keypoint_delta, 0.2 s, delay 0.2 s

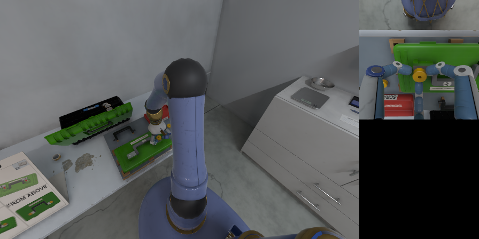R -117 644 453, -1 100 1, -99 -1 -11, 33, tips 0 -24 132, 21 12 132, -22 12 133. Base. Camera 724, 0 73 68, 100 0 0

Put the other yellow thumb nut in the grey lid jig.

R499500500489500453514500547t500500500i499500500m500500500
